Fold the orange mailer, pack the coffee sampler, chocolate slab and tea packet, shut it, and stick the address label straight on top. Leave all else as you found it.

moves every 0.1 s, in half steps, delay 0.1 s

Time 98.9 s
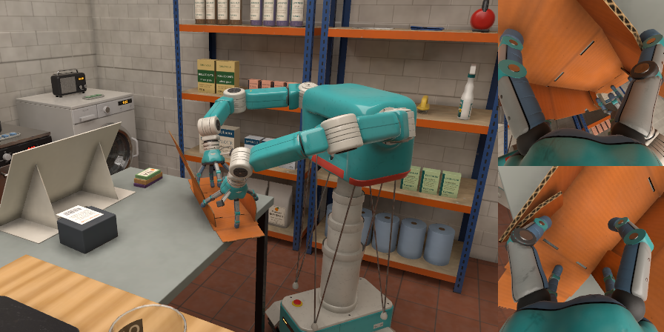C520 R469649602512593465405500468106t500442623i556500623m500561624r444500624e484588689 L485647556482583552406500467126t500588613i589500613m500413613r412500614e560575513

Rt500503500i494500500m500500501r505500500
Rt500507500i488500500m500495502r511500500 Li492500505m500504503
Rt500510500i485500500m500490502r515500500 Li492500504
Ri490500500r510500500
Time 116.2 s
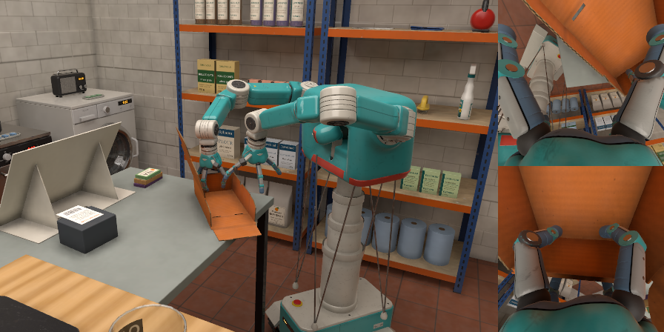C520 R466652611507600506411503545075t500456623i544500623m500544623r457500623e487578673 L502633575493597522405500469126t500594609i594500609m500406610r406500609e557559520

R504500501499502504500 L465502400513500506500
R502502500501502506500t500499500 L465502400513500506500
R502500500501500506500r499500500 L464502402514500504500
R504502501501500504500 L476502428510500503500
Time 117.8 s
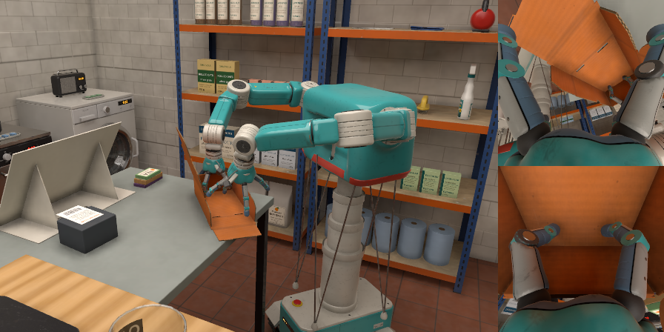C520 R466656610497600506411495546080t500453623i545500622m500547623r454500623e487579673 L492635547488593535405500469126t500594609i594500609m500406610r406500609e566571508

Rt500500501i504500502
L496498497
Ri505500502
L496500497
Rt500500501
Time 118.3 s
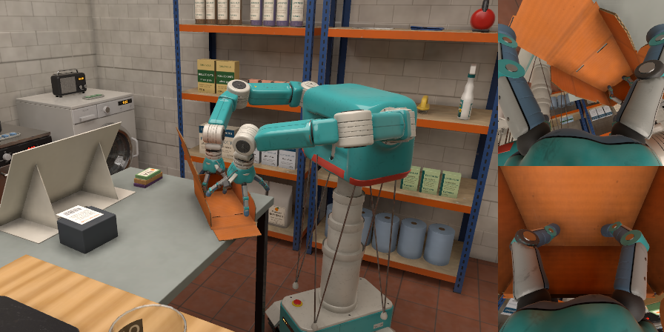C520 R466656610497600505411495546080t500453623i545500622m500547623r454500623e487579673 L492635546488593535405500469126t500594609i594500609m500406610r406500609e566571508

Ri506500502
hold
Ri507500502 L496500499
L490506499
L486514498
Ri508500502 L482522497
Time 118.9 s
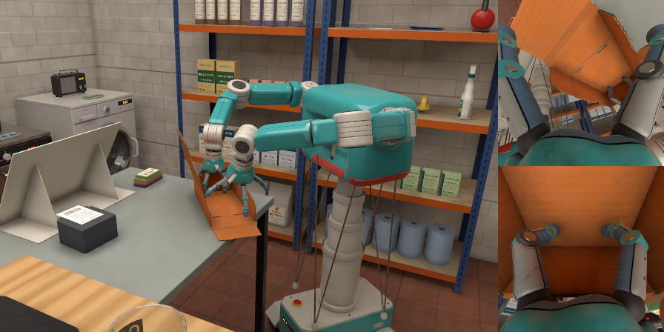C520 R466656610497600505411495546080t500453623i545500623m500547623r454500623e487579673 L490636546488593536405500469126t500594609i594500609m500406610r406500609e564572509

L480528499
Ri509500502 L482536501
L487544504
Ri510500501 L493548505
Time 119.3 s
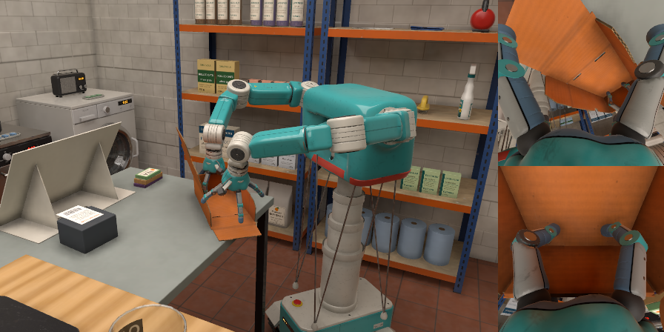C520 R466655610497600505411495546080t500453623i545500623m500547623r454500623e487579673 L487641546488593536405500469126t500594609i594500609m500406610r406500609e561576511

L495542505t500494505i494500504m500505503r506500504
Lt500487509i488500508m500511507r512500508
Ri511500501 L498502500t500487509i488500508m500511507r512500508
L498494498t500488508i490500507m500510507r510500507
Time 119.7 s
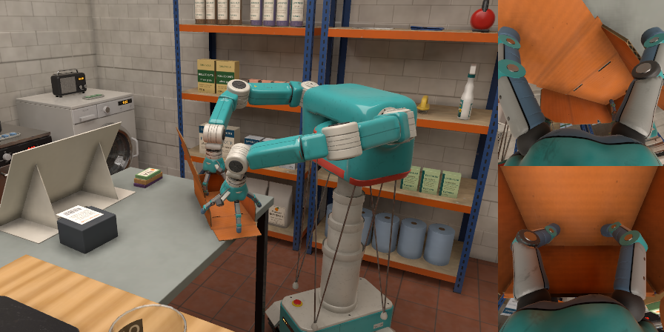C520 R466655610497600505411495546080t500453623i545500623m500547623r454500623e487579673 L486649548488593536405500469126t500585615i587500614m500412614r413500614e560580512

Ri512500501 L498494498t500490506i488500507m500500499r512500507
L500494498t500504498i488500506m500497498r512500506
L500494498i488500504r513500504
Ri513500500 L498494500i489500502r511500502
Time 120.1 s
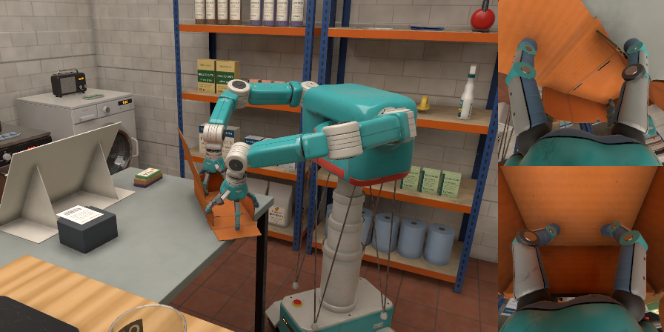C520 R466655610497600505411495546080t500453623i545500623m500547623r454500623e487579673 L487648547488593535405499469126t500577620i575500622m500415615r425500622e560580512

L498494500i487500500r513500500
Ri514500500 L498494498i489500500r511500500
L498494498i489500500r511500500
L498494498i489500500r511500500
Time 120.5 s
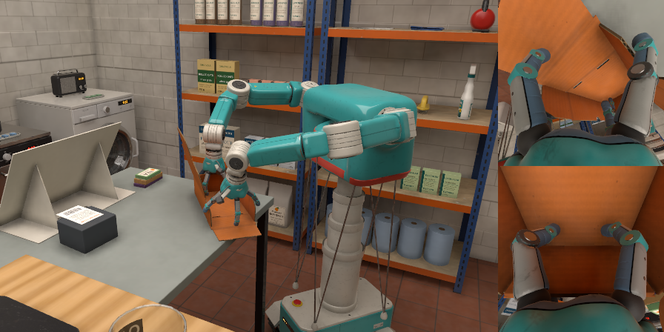C520 R466655610497600505411495546080t500453623i545500623m500547623r454500623e487579673 L487647547488593535405500469126t500584617i560500623m500413615r441500623e560579512

Ri515500500 L498494498t500493504i499500500m500503502r501500500
Rt500499500 Lt500487506i495500500m500510505r505500500
L498496500t500488506i496500500m500506504r504500500
Ri516500500 L498498500t500493503m500511507
